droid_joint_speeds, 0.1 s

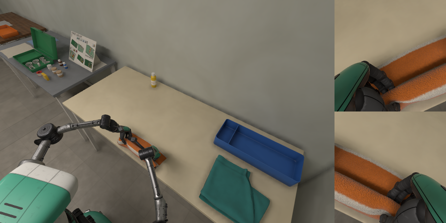R joints 99 38 -62 97 71 -88 60, 607 -77 855, -25 26 -93, 97 0 -26, 17, tips 16 30 125, 21 62 125, 4 62 124, -13 58 122, -27 59 109. L joints 111 44 -78 96 81 -79 60, 611 99 856, -25 -27 -93, -96 -1 26, 15, tips 15 -30 125, 21 -61 125, 4 -60 125, -13 -56 122, -27 -56 109. Torso joints 89. Base. Camera 304 -437 1761, 55 39 -74, 59 -80 1

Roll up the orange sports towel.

[0.10, -0.34, 0.01, -0.78, 0.35, -0.33, -0.29, 0.98, 0.000, 0.000, 0.000, 0.000, 0.000, 0.000, 0.000, 0.000, 0.000, 0.000, 0.000, 0.000, 0.000, 0.000, 0.000, 0.01, -0.45, 0.02, -0.87, 0.42, -0.44, -0.27, 1.00, 0.000, 0.000, 0.000, 0.000, 0.000, 0.000, 0.000, 0.000, 0.000, 0.000, 0.000, 0.000, 0.000, 0.000, 0.000, 0.000, 0.000, 0.000, 0.00]
